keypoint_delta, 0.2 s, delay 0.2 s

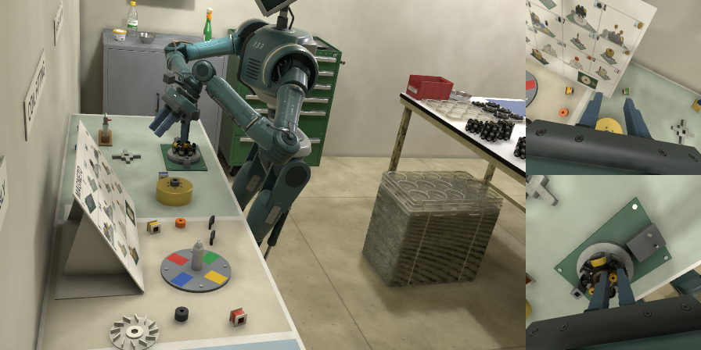R -184 722 1768, 0 100 0, 16 0 99, 14. L -225 556 1398, -54 78 -30, -50 -1 87, 36. Base. Camera 1649, 6 42 90, 99 -14 0

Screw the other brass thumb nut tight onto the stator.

R500500500498500489502500511 L500500500 B500500500
